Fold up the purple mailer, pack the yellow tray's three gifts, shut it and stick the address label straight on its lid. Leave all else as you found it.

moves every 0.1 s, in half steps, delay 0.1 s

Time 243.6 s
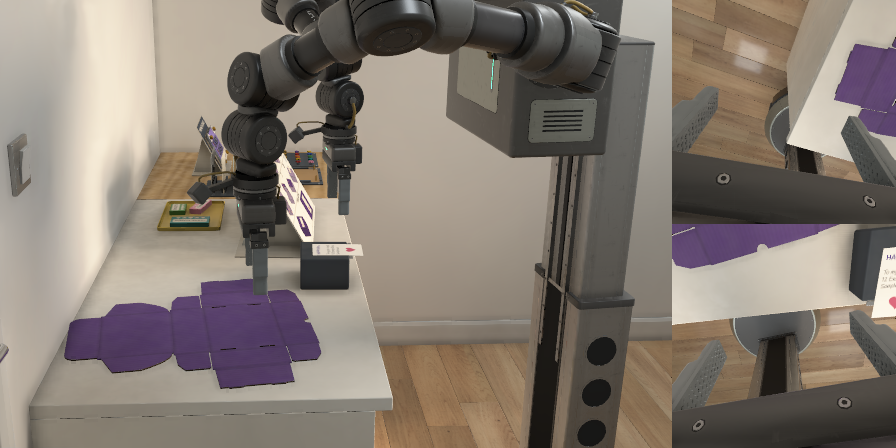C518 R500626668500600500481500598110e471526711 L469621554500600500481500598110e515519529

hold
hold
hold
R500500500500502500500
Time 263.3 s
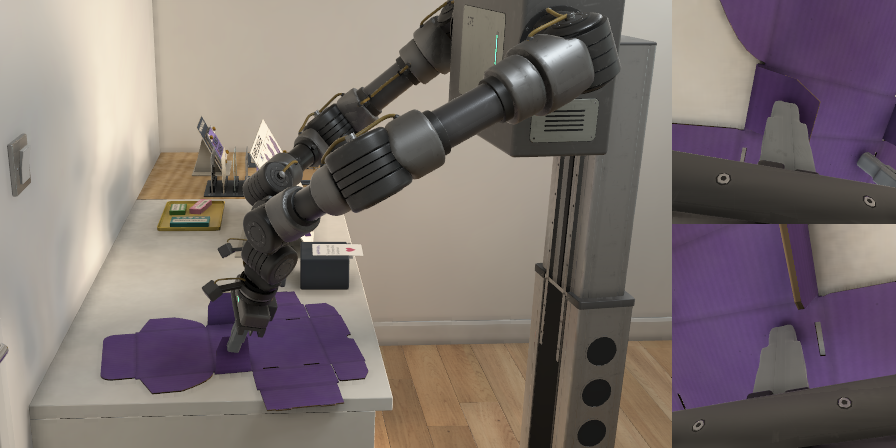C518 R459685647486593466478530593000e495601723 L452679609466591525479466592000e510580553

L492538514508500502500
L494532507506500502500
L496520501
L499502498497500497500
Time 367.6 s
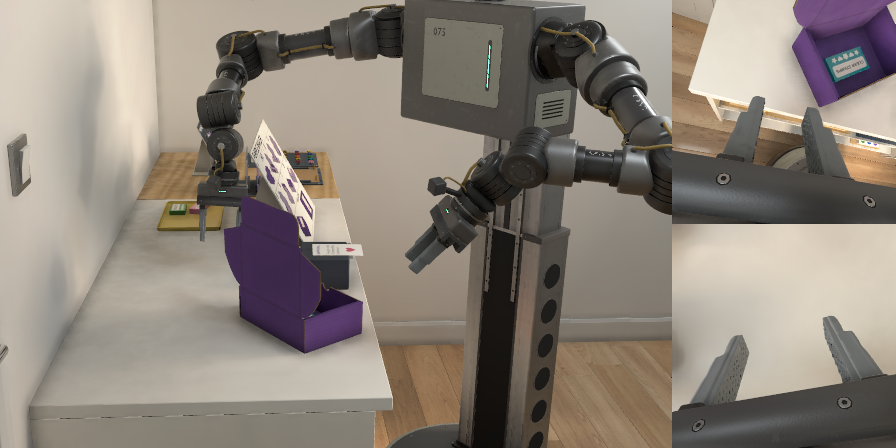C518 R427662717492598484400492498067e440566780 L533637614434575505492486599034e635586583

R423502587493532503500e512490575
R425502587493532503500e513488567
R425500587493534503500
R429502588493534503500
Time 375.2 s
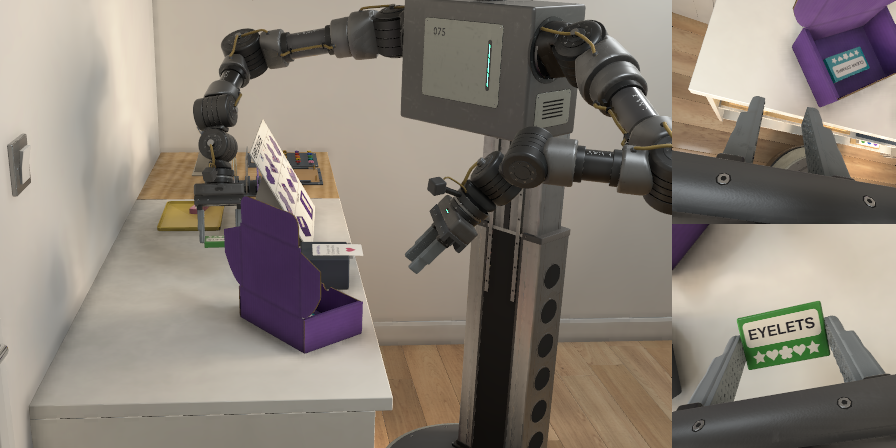C518 R441661701508592462402500480069e441567784 L533637614434575505492486599034e635586583

R584498418500470500500
R584498418498470500500e495510416
R582500418498472500500e499506409
R581500416500472500500
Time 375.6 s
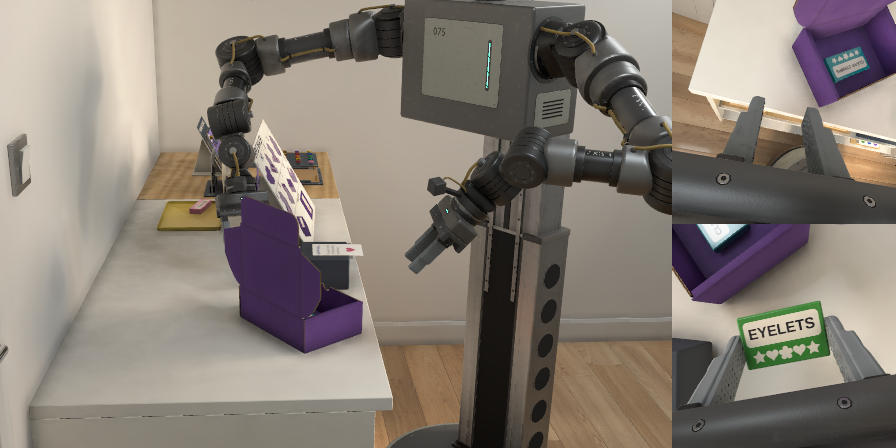C518 R456661686515592463407500462069e440569767 L533637614434575505492486599034e635586583

R581500414500472500500
R579500412500474500500
R573502413500476500500
R571502410500476500500e530504391
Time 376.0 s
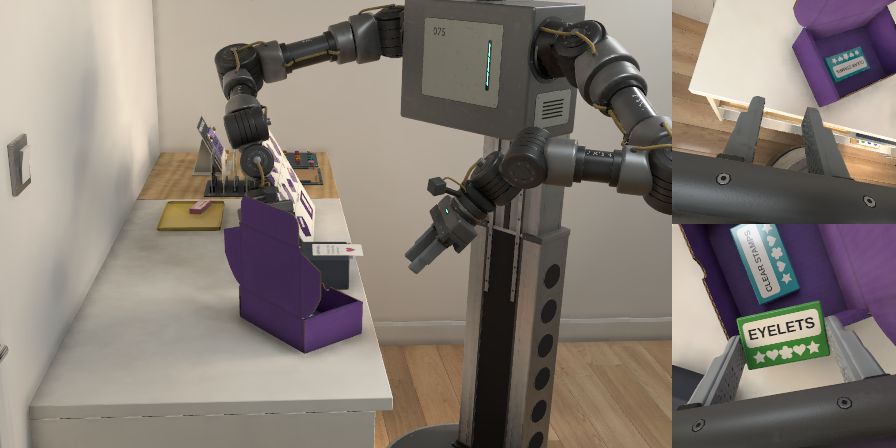C518 R472662668522592467416500445069e443572746 L533637614434575505491486599034e635586583

R568502406500476500500e536498390
R551500425500482500500
R525498461
hold
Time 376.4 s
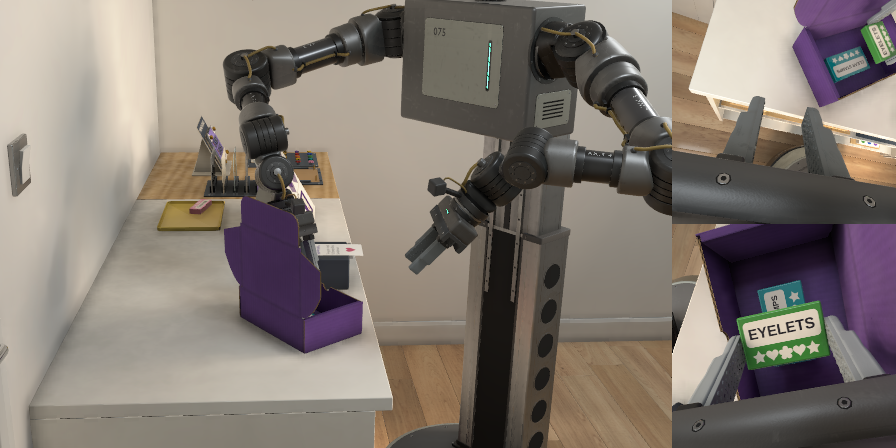C518 R482662653526592471424501435069e449572728 L533637614434575505492486599034e635586583

R497498504498500500500
hold
hold
R502532498
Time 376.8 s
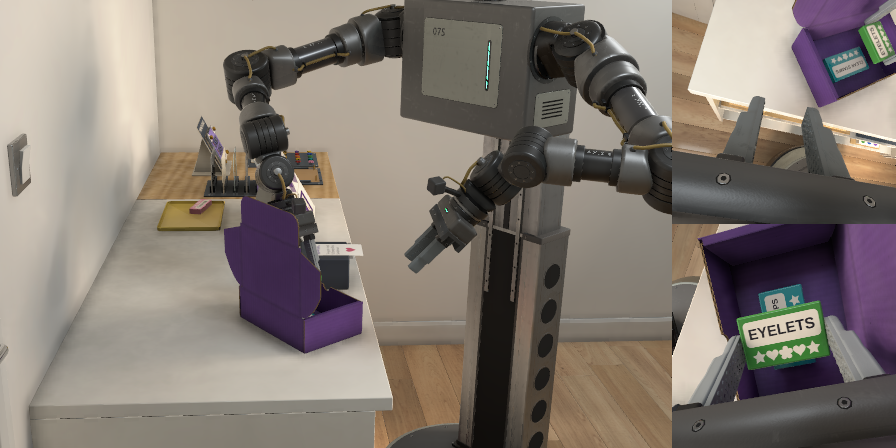C518 R482662654526592470424500435069e449572729 L533637614434575505492486599034e635586583

R504562501
R504580503
R500574502500500502500
R500558502
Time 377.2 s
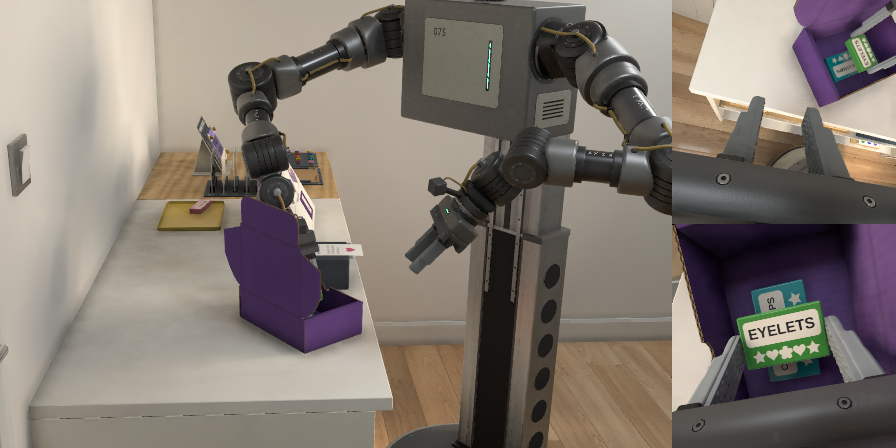C518 R482678654526592471424500435069e453581727 L533637614434575505492486599034e635586583

R500538500
R500516500
hold
hold
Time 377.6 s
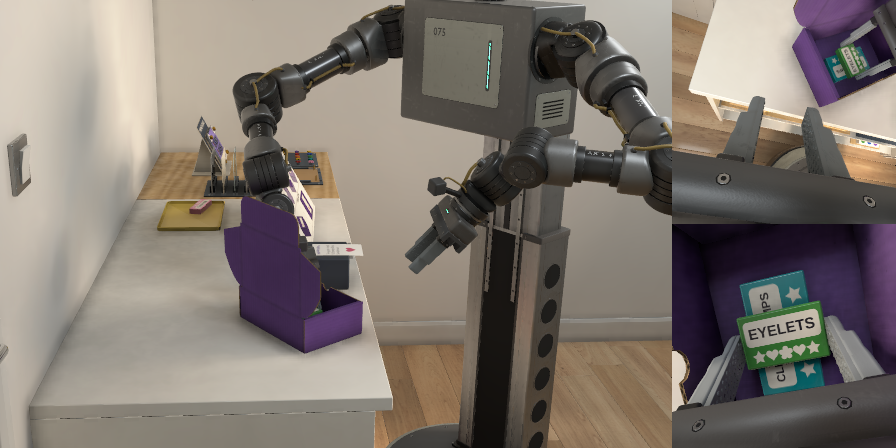C518 R483681654525592470424500435069e455584726 L533637614434575505492486599034e635586583

hold
hold
R500500500500500500510
R500500500500500500508
hold
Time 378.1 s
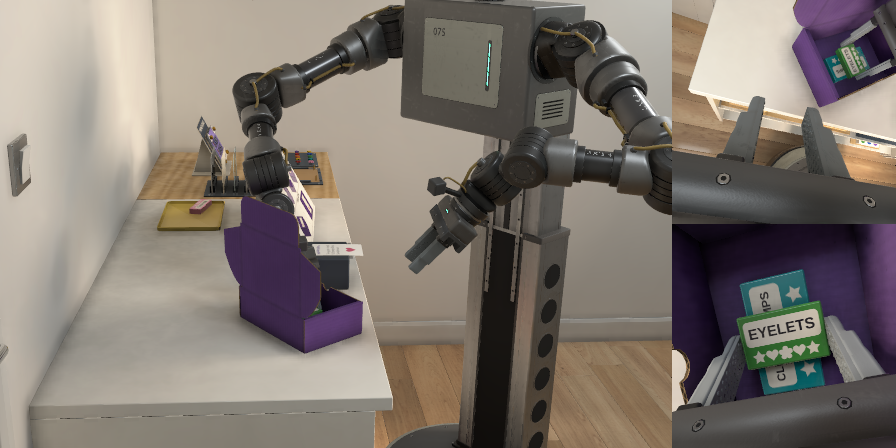C518 R482681654525592470424500435075e454584726 L533637614434575505492486599034e635586583

hold
hold
hold
R500498500
R500486500
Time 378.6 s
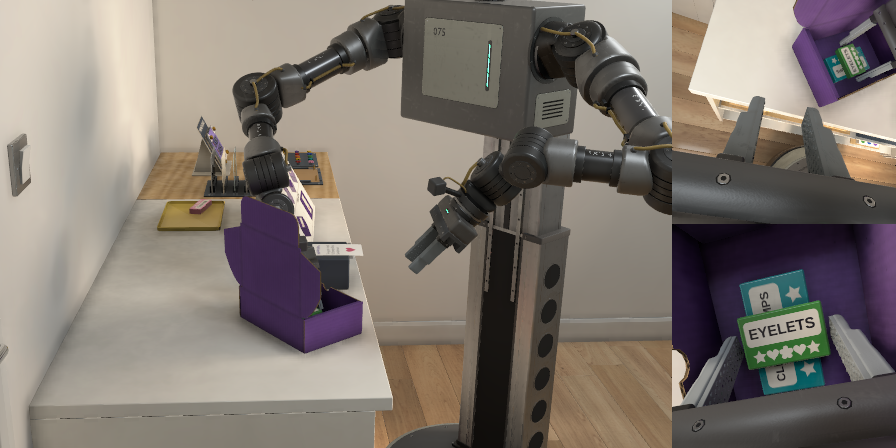C518 R483681654525592470424500435077e454584726 L533637614434575505492486599034e635586583

R500468500
R498432502e478456509
R494408511500502500500e469436517
R473420540502506500500
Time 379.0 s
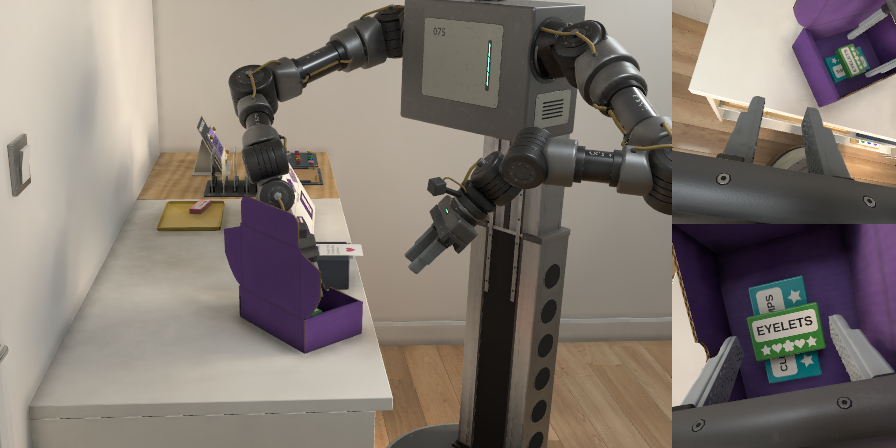C518 R482666655525592470423500436077e450576729 L533637614434575505492486599034e635586583

R452454573506510503500
R434480593506514503500
R430492596506514503500
R424498595506514503500e473480589
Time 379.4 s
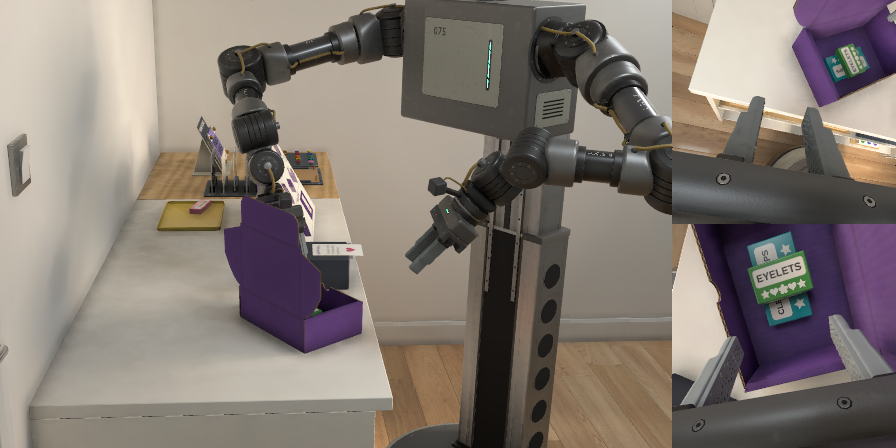C518 R468662674520594471418500443077e443570745 L533637614434575505492486599034e635586583

R424498591508514503500e479476580
R422498591508514503500
R421498588508514503500
R418500590508516503500
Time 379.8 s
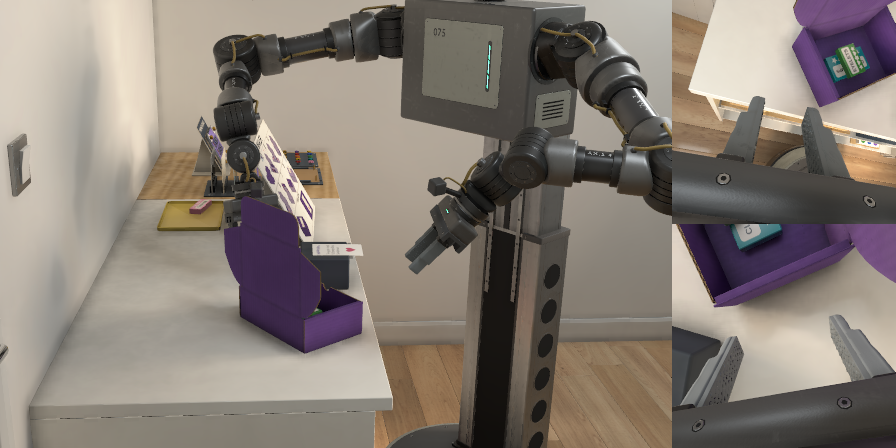C518 R454662690515595474413501451077e439566762 L533637614434575505492486599034e635586583

R418500590506516503500
R419500588506514503500e500484565
R419500588508516503500e501478557
R421500588508516503500
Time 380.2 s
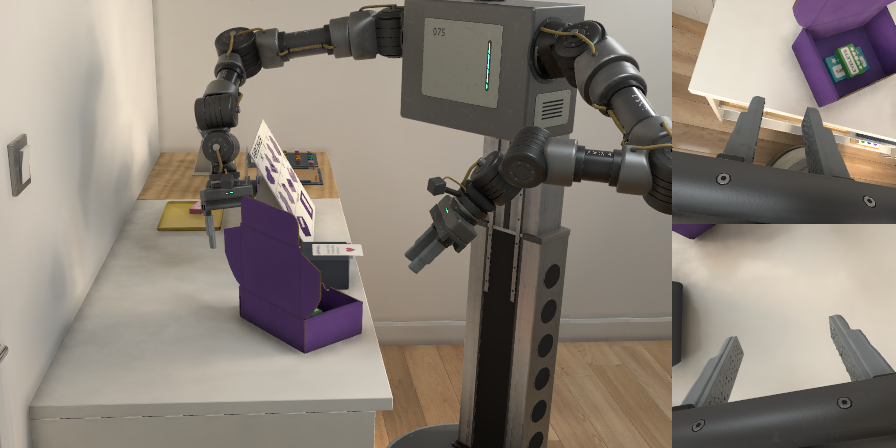C518 R435662711510597477407501463077e439563777 L533637614434575505492486599034e635586583

R421502588507516505500
R422502591507516505500
R424502593508516503500
R425502597508516503500
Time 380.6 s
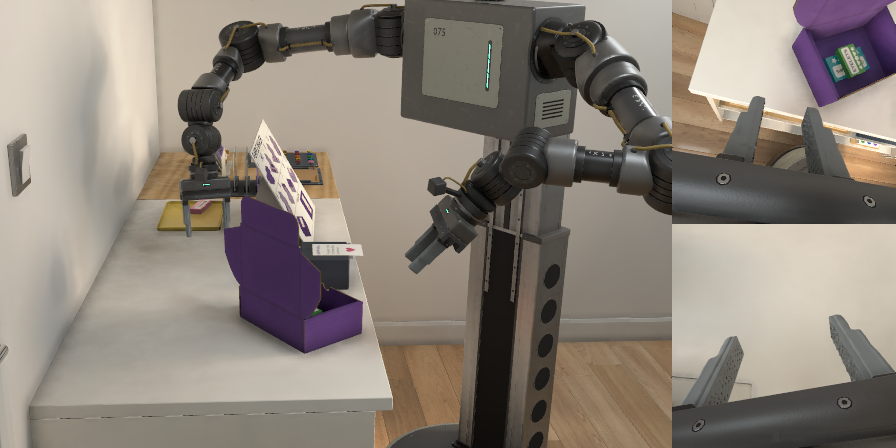C518 R421662727506598481404500472077e441561787 L533637614434575505492486599034e635586583

R430504596505516505500e506492537
R433504599507516505500
R435504599507514505500
R440504606508514503500
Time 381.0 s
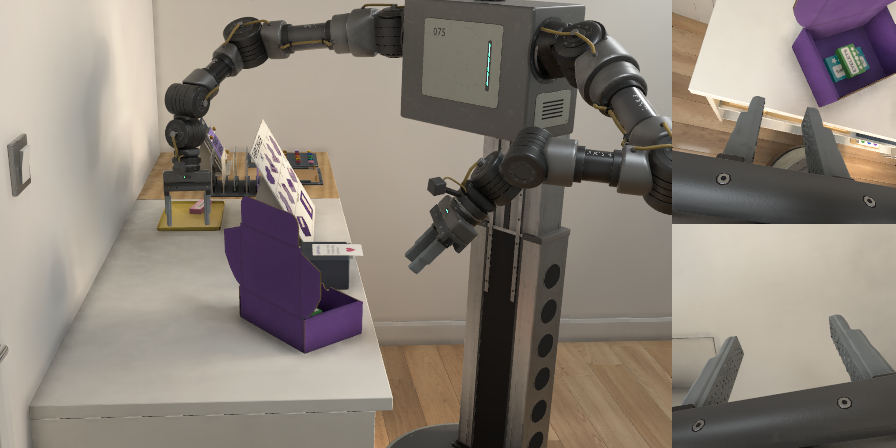C518 R405663750500599485401498483077e442560795 L533637614434575505492486599034e635586583

R446506605506516503500
R452506610505516505500
R455506612507514505500
R463506614507514505500
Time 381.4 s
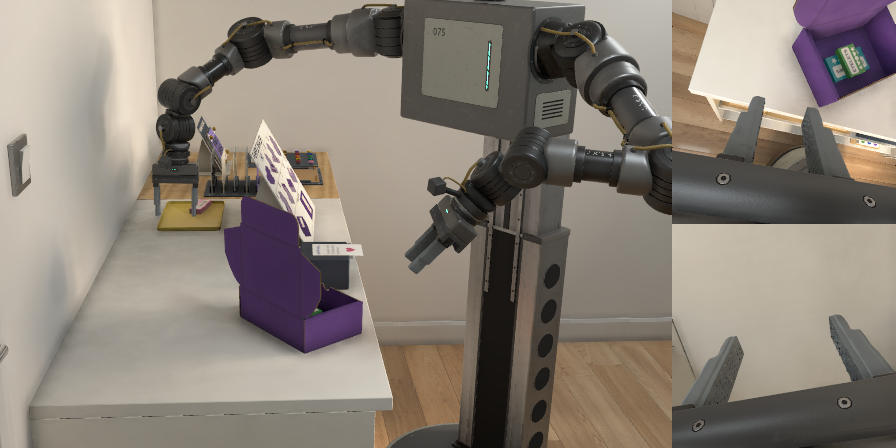C518 R396664770497599489400496493077e445561802 L533637614434575505492486599034e635586583

R471508615508514503500e510500524
R479508616506514503500
R483506617505514505500
R495508621506514503500
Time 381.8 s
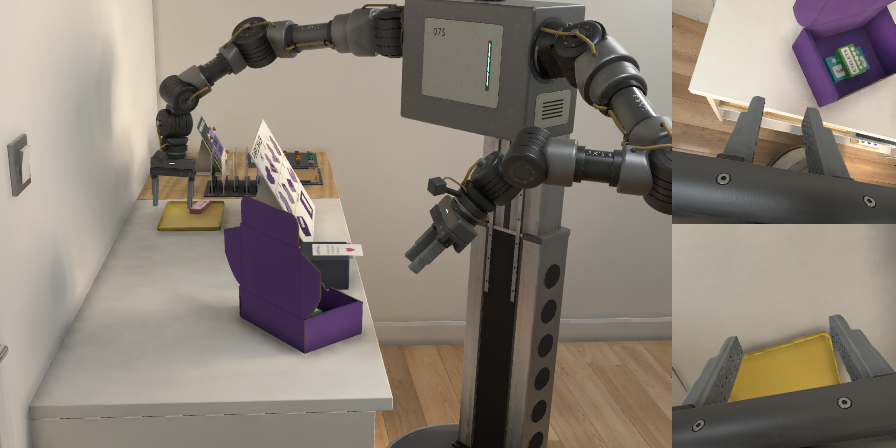C518 R391666794494600494400494503077e447561807 L533637614434575505492486599034e635586583

R501508620506512503500
R509510617506510503500
R515510618506510503500
R522508615506510503500
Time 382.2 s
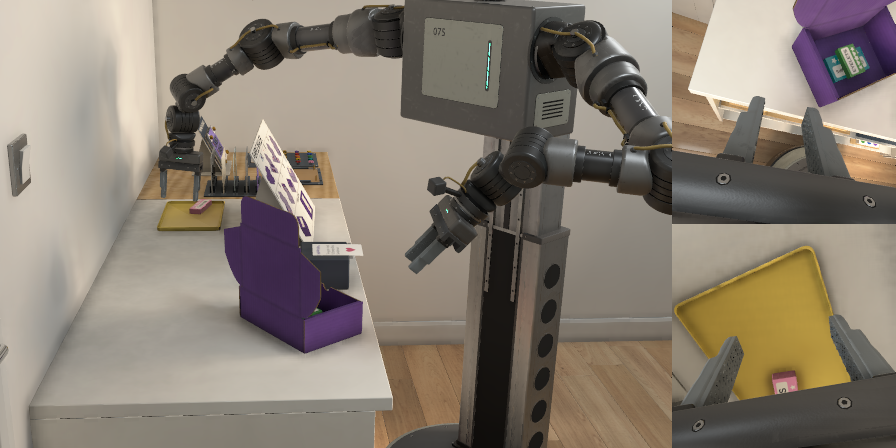C518 R393668822492600499401492511077e451563815 L533637614434575505492486599034e635586583

R526508614504510503500
R532510615504510503500
R532508604504508503500
R522504566
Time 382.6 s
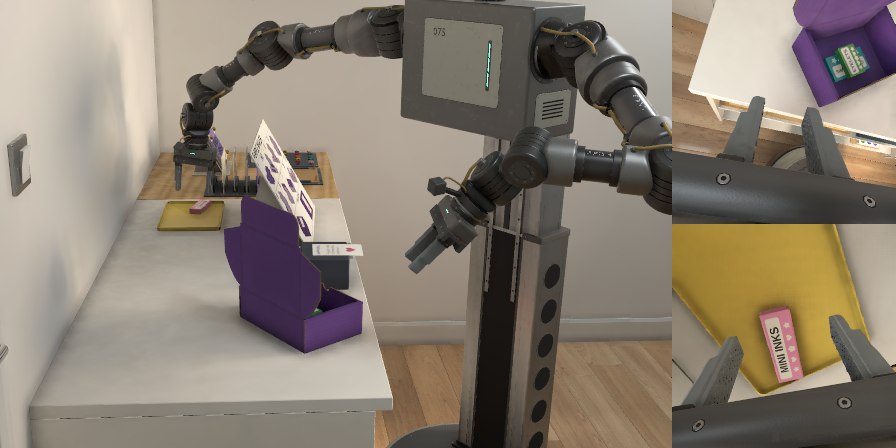C518 R400670844490599502402490517077e457565822 L533637614434575505492486599034e635586583

hold
R500500500
hold
R500504500500500500471
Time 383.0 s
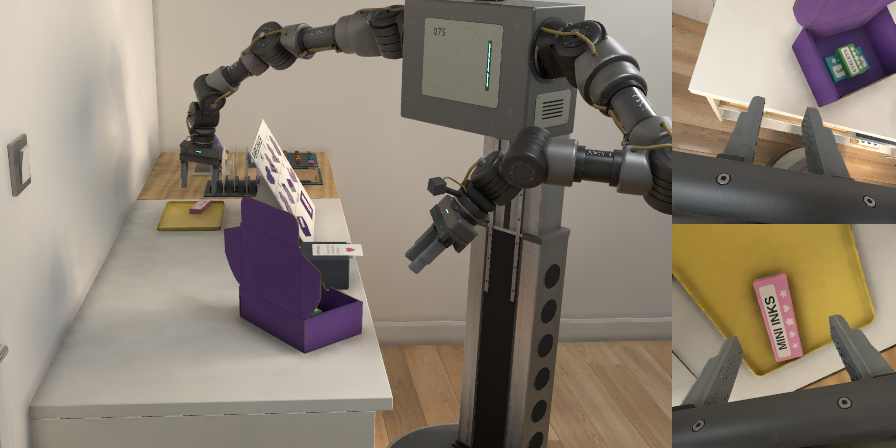C518 R400670845490599502402490517077e457565823 L533637614434575505492486599034e635586583

R502520500
R502540498
R501548496
R499548496
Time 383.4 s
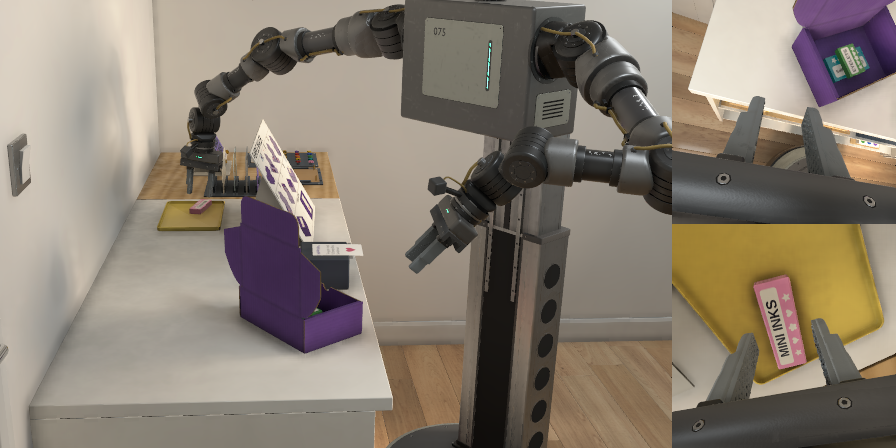C518 R400678845490599501402490517048e457571820 L533637614434575505492486599034e635586583

R500544498
R502540500
R502524502
hold
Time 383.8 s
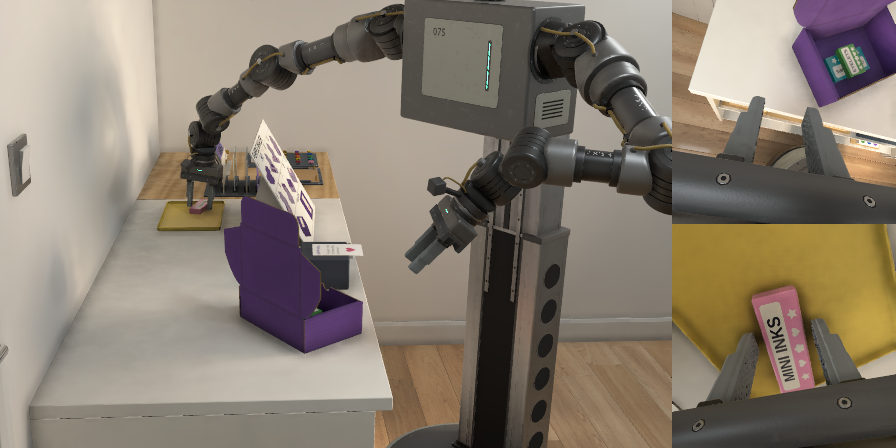C518 R400684845490599501402490517048e457579816 L533637614434575505492486599034e635586583

hold
R500500500502500500482
hold
hold
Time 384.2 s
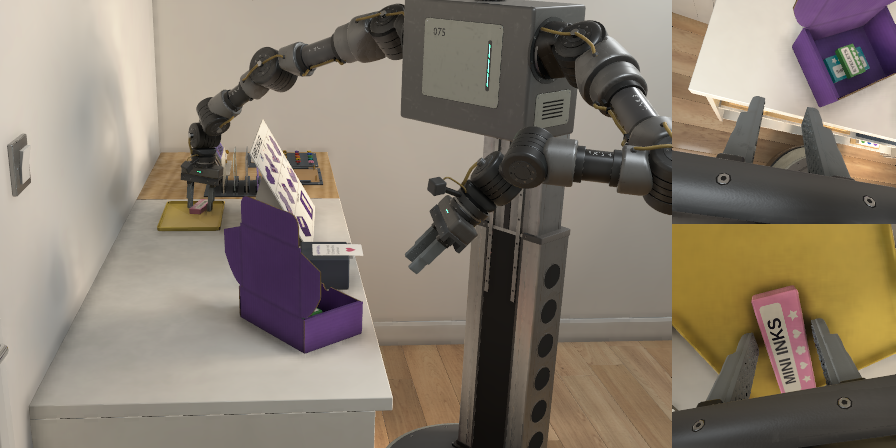C518 R400684845490599502402490517040e457579816 L533637614434575505492486599034e635586583

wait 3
R500500500500500500495
hold
R500498500
R500490500
R500476498
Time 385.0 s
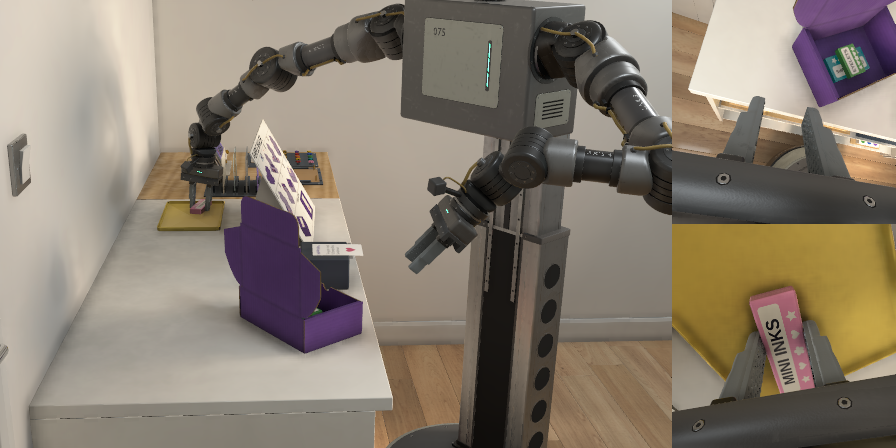C518 R400684845490599502402490517034e457578816 L533637614434575505492486599034e635586583

R496446489
R492424474500498500500
R486438439498494498500e490436509
R479468405498490498500e479462482
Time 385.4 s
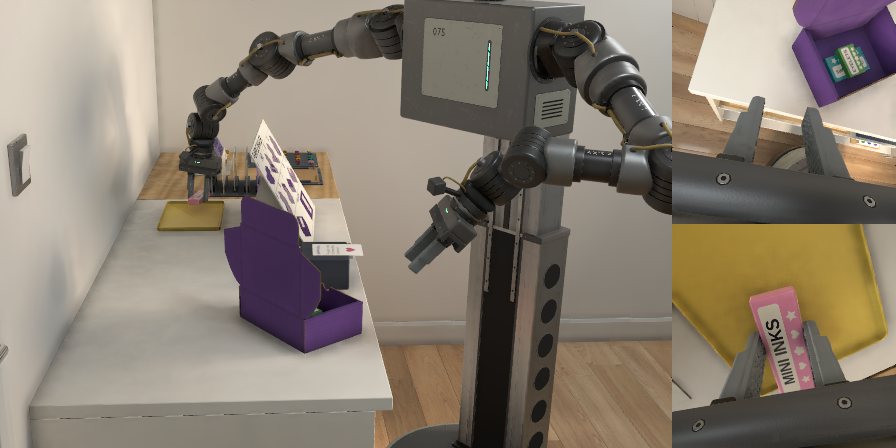C518 R399672839490599502402490515034e456565821 L533637614434575505492486599034e635586583

R472486386500488498500e477484468
R475488382500486498500e475488466
R482488384500486498500
R488486385500486498500
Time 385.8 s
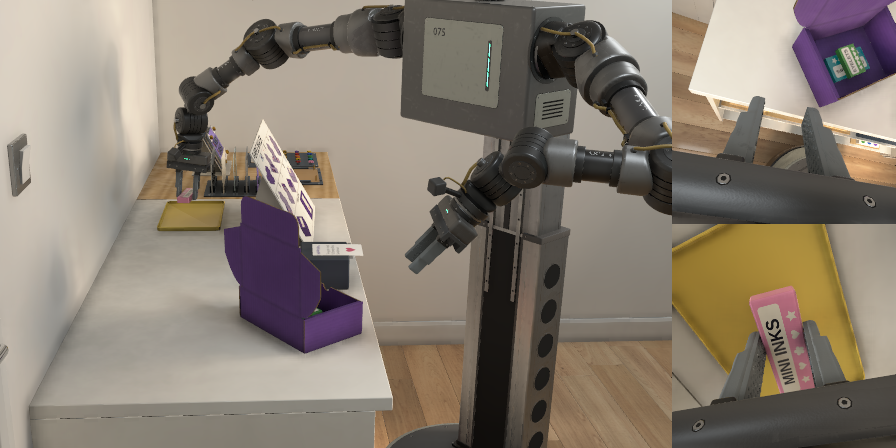C518 R394669816491600501401491506034e451562814 L532637614434575505492486599034e635586583

R497488380500484498500
R503488381500484498500
R507488380500484498500
R515490383500484498500
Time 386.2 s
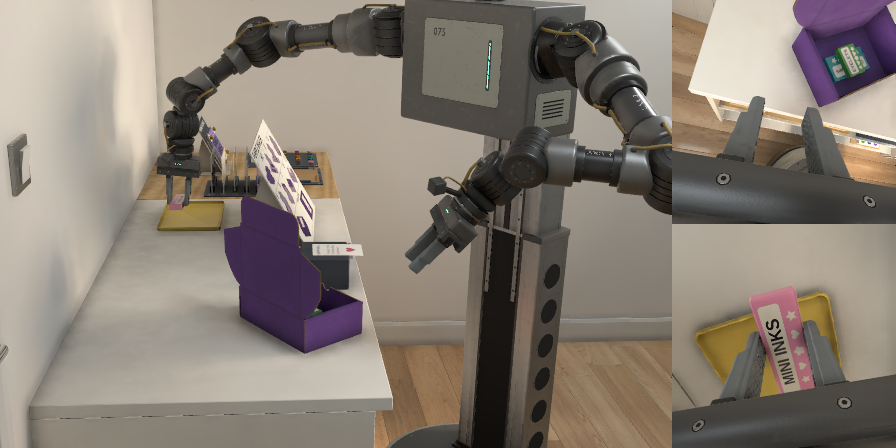C518 R394666791492600501400492495034e447561807 L533637614434575505492486599034e635586583

R523490386500484498500
R529490385500484498500e481488454
R537490386500484498500
R542492389500484498500
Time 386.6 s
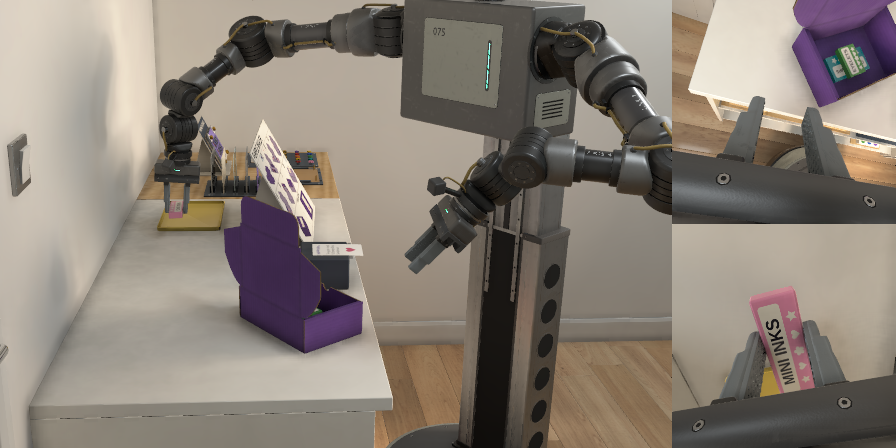C518 R398665770493600500401493485034e443559798 L533637614434575505492486599034e635586583

R550492393501484496500
R552492395501486496500
R557494398500486498500
R561494398498484498500e487498443
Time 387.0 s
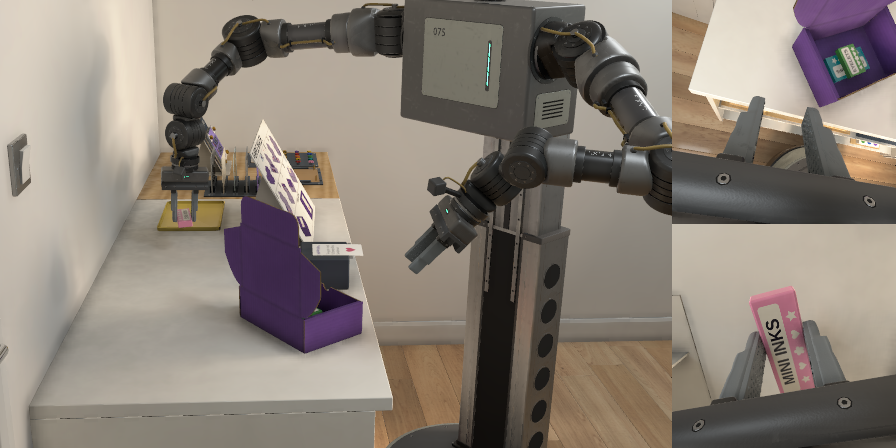C518 R410663745495600500404495473034e440559788 L533637614434575505492486599034e635586583

R567496401498484498500
R568494404500486498500
R572496406500486498500
R574496407500486498500
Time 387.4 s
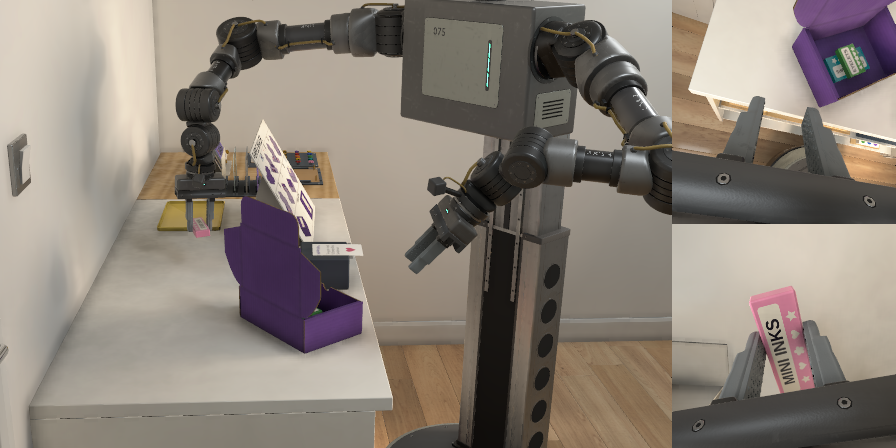C518 R424662725496600500407496463034e439559775 L533637614434575505492486599034e635586583

R576498407500486498500e498506423
R578498409500486498500e501506417
R577498411500486498500e506506414
R579500412500486498500e511508411
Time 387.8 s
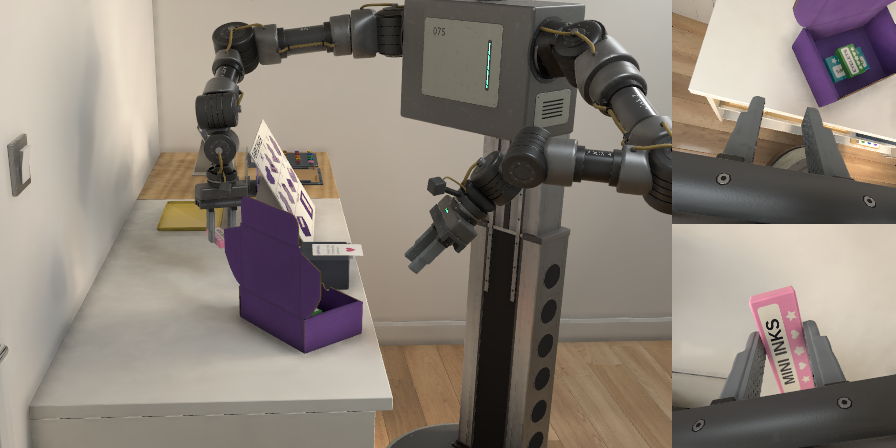C518 R438662709497600500411497455034e439561759 L533637614434575505492486599034e635586583

R579500412500488498500e515506407
R579502414500488498500
R577500411500488498500
R577500411500488498500
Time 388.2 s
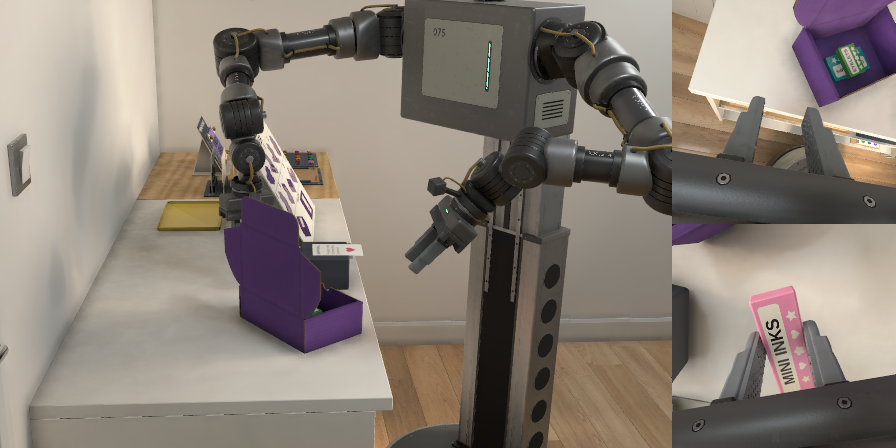C518 R454662691498600500415498447034e443563739 L533637614434575505492486599034e635586583

R579502412500488498500
R578502409500490498500
R576502407500490500500e555506401
R572502406500490500500e560502406
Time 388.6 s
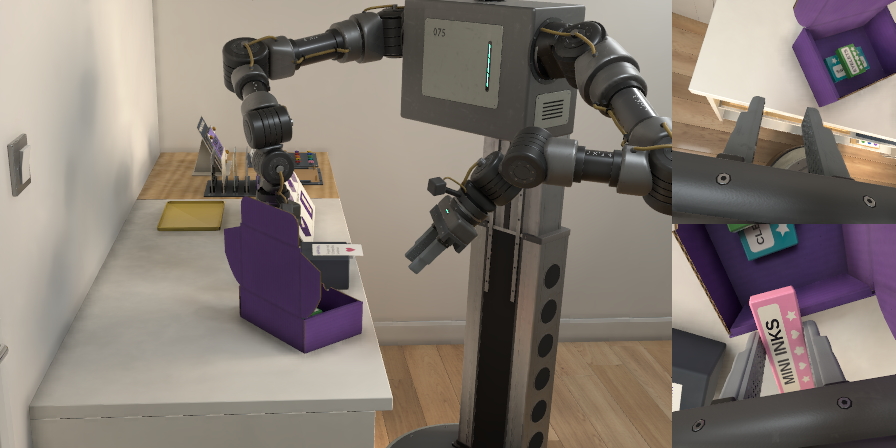C518 R470663672500600500420500440034e452566719 L533637614434575505492486599034e635586583

R570504404498490500500e568508406
R563504409500492498500e570508416
R540502442500494500500
hold
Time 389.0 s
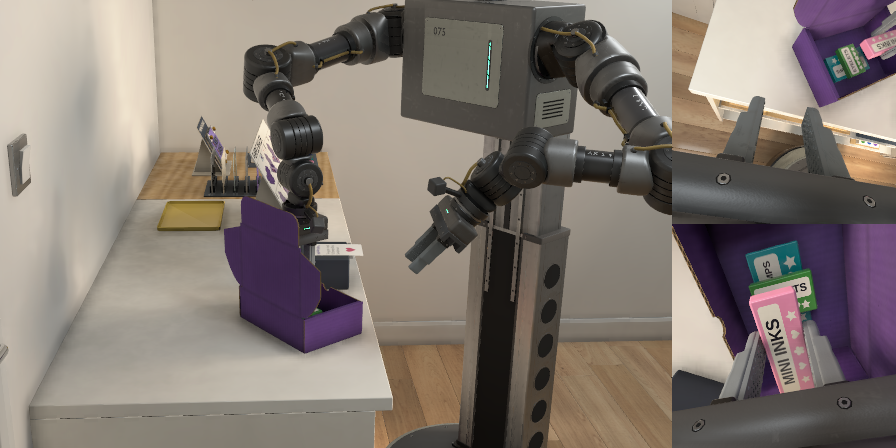C518 R484663653500600501424501435034e466567702 L533637614434575505491486599034e635586583

R498500500498500500500
hold
R497506504498500500500
R500544502495500507500
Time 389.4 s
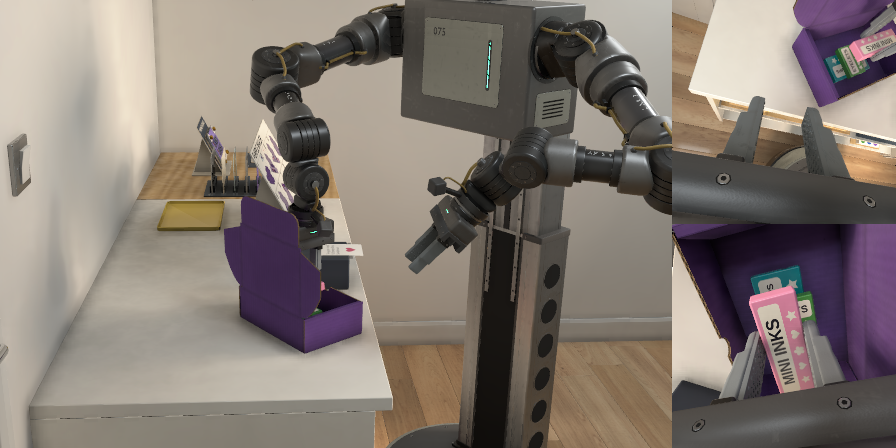C518 R484664652500600499424500435034e465567703 L533637614434575505492486599034e635586583

R498580502490500513500
R500574502490500511500
R497544504
R498516502
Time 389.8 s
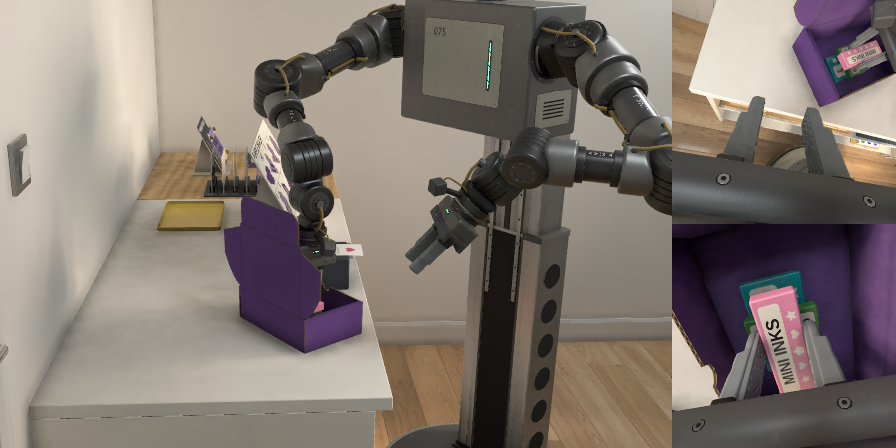C518 R484676652494600494424492435034e467576704 L533637614434575505492486599034e635586583

hold
hold
R500500500500500500511
hold
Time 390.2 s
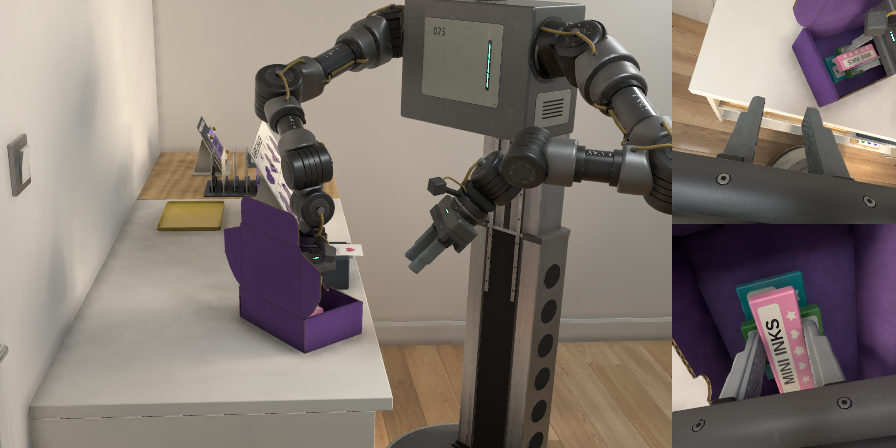C518 R484678652494600494424491435034e467577704 L533637614434575505492486599034e635586583

hold
hold
R500500500
hold
